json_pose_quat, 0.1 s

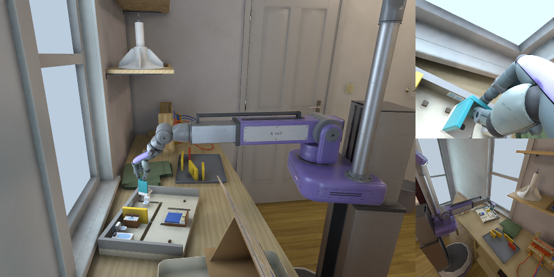R 778 107 973, -5 3 -100, 98 -21 -5, 0, tips 17 44 122, 16 62 122, 6 35 79, -8 29 69, -17 31 60. Base. Camera 424 1068 1471, 8 -95 -30, -100 -9 1
{"arm": {"position": [0.778, 0.107, 0.973], "rotation": [0.027, -0.779, -0.626, 0.009], "gripper": 0.000, "thumb": [0.017, 0.044, 0.122], "index": [0.016, 0.062, 0.122], "middle": [0.006, 0.035, 0.079], "ring": [-0.008, 0.029, 0.069], "little": [-0.017, 0.031, 0.060]}, "base": [0.000, 0.000, 0.000]}

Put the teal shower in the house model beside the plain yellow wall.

{"arm": {"position": [0.806, 0.145, 0.969], "rotation": [0.026, -0.735, -0.677, 0.005], "thumb": [0.016, 0.051, 0.120], "index": [0.016, 0.058, 0.121], "middle": [0.007, 0.033, 0.076], "ring": [-0.008, 0.029, 0.067], "little": [-0.016, 0.031, 0.062]}}
